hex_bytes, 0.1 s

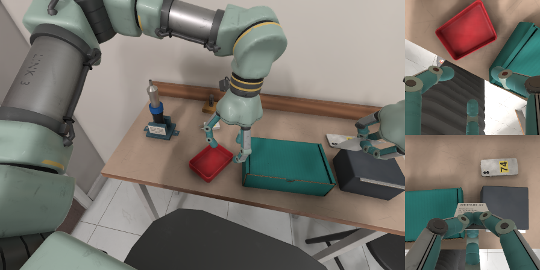R 360 313 283, 11 87 49, 75 25 -61, 0, tips 0 -5 146, 5 4 147, -7 4 146. L 66 355 299, -8 99 -10, 68 13 72, 60, tips 0 38 147, 33 -19 147, -32 -19 146. Base. Camera 1310, 0 73 69, 100 0 0

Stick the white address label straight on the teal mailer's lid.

7916F08238188007DACD380080080080080080080080080080080080080080080093A800800800800800800800800800800800800
